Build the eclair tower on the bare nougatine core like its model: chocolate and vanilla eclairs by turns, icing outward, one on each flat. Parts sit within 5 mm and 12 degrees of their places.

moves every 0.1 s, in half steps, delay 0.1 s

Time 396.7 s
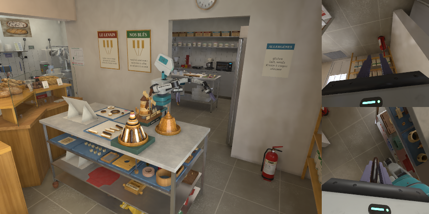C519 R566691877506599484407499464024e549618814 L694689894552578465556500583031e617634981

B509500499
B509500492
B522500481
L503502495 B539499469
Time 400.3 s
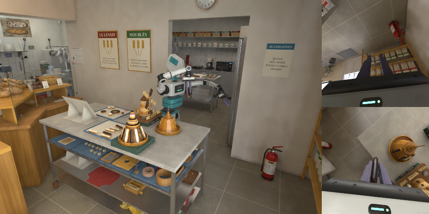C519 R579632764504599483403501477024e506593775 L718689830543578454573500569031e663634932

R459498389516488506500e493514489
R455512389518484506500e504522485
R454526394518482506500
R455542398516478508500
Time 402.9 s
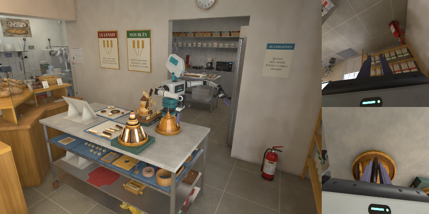C519 R548697714489599505455500411024e498628760 L718689830543578454573500569031e663634932

R497510503
hold
R500500500
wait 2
R496518499506498499500
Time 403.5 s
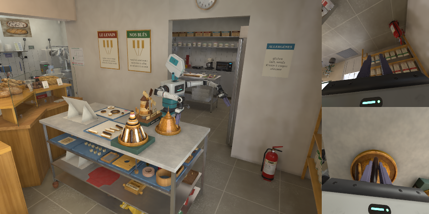C519 R547699715489599506455501411024e498628759 L718689830543578454573500569031e663634932

R492536500509496496500
R494538501
R497530503501498498500
R497520503
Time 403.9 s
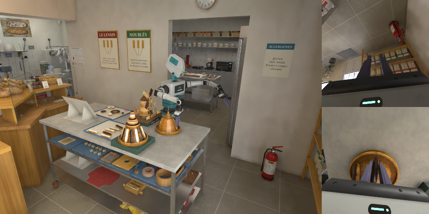C519 R546706715491599510456505410024e497631759 L718689830543578454573500569031e663634932

R498512500500500500510
R498506500500500500507
hold
hold
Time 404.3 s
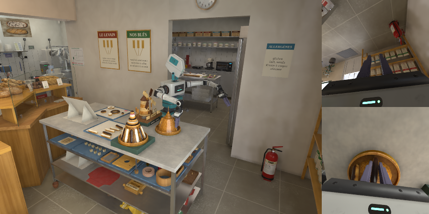C519 R546708715492599510457506410031e497632759 L718689830543578454573500569031e663634932

hold
hold
hold
hold
R509486496e514490499
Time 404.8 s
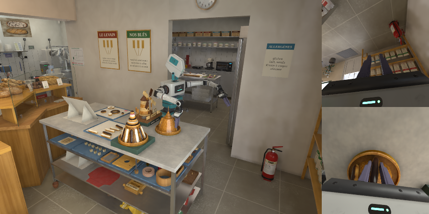C519 R546708715492599510457506410031e497632759 L718689830543578454573500569031e663634932

R518468489e525482500
R532450488498502500500
R543438492496506501500
R561430514491516496500
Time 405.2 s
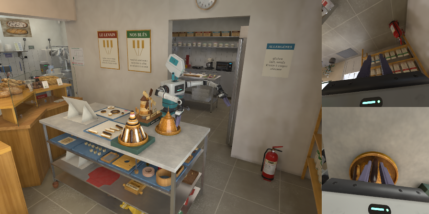C519 R551700713492599510456505410031e504628759 L718689830543578454573500569031e663634932

R577430539486526491500
R583432554485530489500
R584436558487532487500
R584440560488532486500
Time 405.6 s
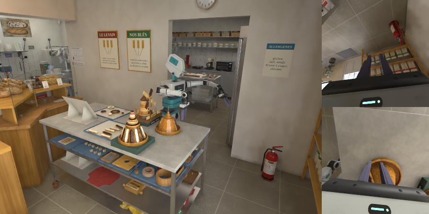C519 R567685721499600500440499420031e504621761 L718689830543578454573500569031e663634932

R582440558488532486500e519460512
R583436556489534488500
R585434554489536488500
R584434550489536490500
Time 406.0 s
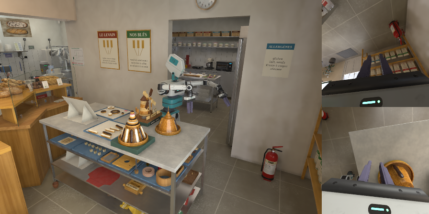C519 R586671734507599490422499438031e511612764 L718689830543578454573500569031e663634932

R584432548487536491500
R583430546486536493500
R581428546486538493500
R580428549482538492500e580450561
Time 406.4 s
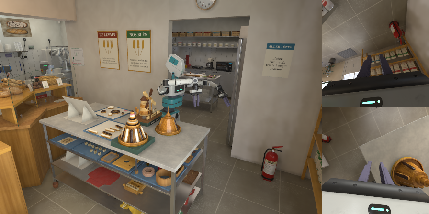C519 R604656744508597478408499461031e527602772 L718689830543578454573500569031e663634932

R574430552478538493500
R570430559474538494500
R564432563470538495500
R554440561467536498500
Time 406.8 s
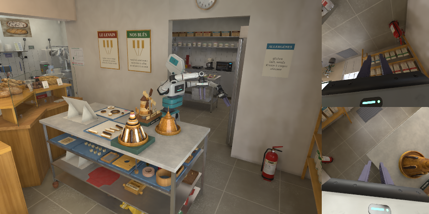C519 R620641756504591459401499490031e546593789 L718689830543578454573500569031e663634932

R545446559469532499500
R535458549474526502500
R523470536480518503500
R511486518490510500500
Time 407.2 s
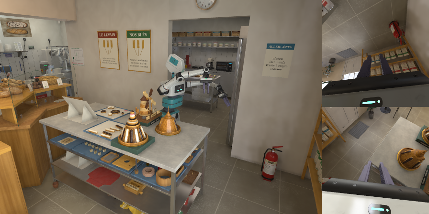C519 R629630768492581441401499513031e563595809 L718689830543578454573500569031e663634932

R503496505
R500500498
hold
B499500499
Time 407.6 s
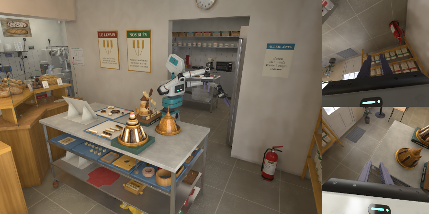C519 R630629770490579440401500516031e564595810 L718689830543578454573500569031e663634932

B496500492
B490500478
L498498499 B483501462
R496498499 L495498497 B476501449
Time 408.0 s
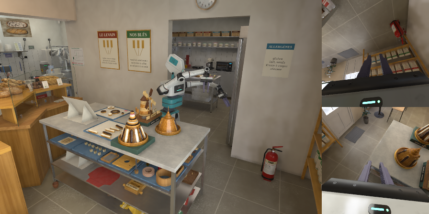C519 R623629768488579440402500520031e556595811 L714689824541578452576500565031e663634926

R496498499 L497498497 B471501439
B468502433
B468502430
R499500502 B469502432
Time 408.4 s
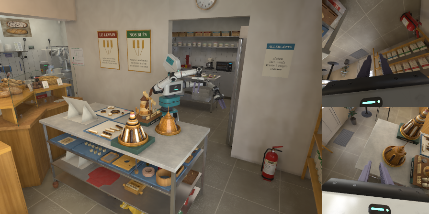C519 R589629763477579443407500538031e530595819 L689689801531578445587500550031e658634910

L500500500 B471502437
R500500500 B475502446
L502500501 B481501458
B488500473
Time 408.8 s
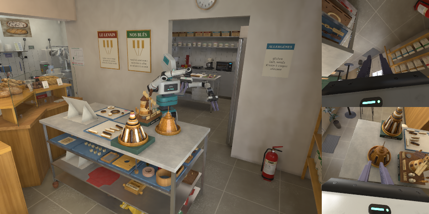C519 R556629764467579448416500554031e511595829 L662688783521578441594500533031e652634898

R506502499 L504502501 B495500489
R506502499 L505502503
hold
hold
